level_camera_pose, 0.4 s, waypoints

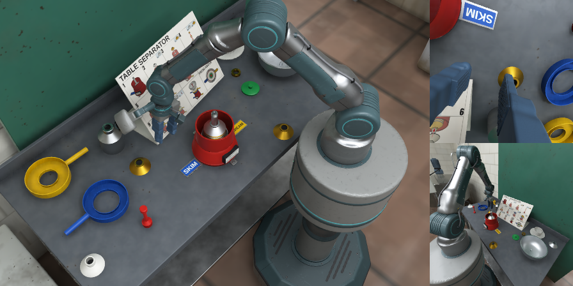R -186 1285 911, -12 99 -11, -69 -16 -70, 40. Base. Camera 1442, 0 82 57, 100 0 0
R453821478488599489431484430040 B500500500

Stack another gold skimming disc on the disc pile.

R430846471485598485432479430040
